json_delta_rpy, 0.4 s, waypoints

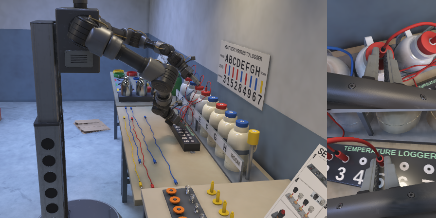R 584 4 825, 71 26 -65, 33 -94 -2, 11. L 733 252 1012, 67 -35 -65, -45 -89 1, 10. Base. Camera 118 -1598 1460, 20 93 -31, 98 -20 5

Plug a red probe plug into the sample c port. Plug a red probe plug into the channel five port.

{"right": {"position": {"x": -1.2, "y": -0.2, "z": -1.2}, "grip": 0.20}, "left": {"position": {"x": 0.1, "y": 0.2, "z": -0.3}, "grip": 0.22}}
